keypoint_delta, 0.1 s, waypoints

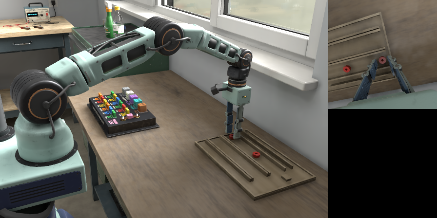R 261 598 1125, 1 100 -1, -42 2 91, 38. Base. Camera 645, 0 41 91, 100 0 0

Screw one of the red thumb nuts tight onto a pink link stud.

R501507500498500500498500500 B500500500
